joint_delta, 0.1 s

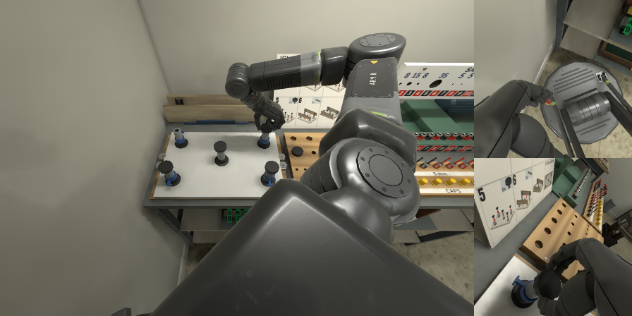R joints 100 76 -115 111 78 -112 166, 294 -478 950, -3 -1 -100, -67 -74 3, 39, tips 15 19 124, 24 73 125, 6 73 125, -10 43 56, -22 42 51. L joints -35 10 -4 140 22 -102 28, 100 145 789, -61 -35 -71, -75 -2 66, 96, tips 15 12 123, 21 -106 124, 4 -106 125, -13 -107 122, -28 -104 102. Torso joints 337. Base. Head -46 54. Camera 46 -54 1418, 40 -42 -81, -72 -69 1

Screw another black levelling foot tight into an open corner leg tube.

R499502499504493504493502t500500500i500502500m500502500r500500500l501500500 B500500500 E501499
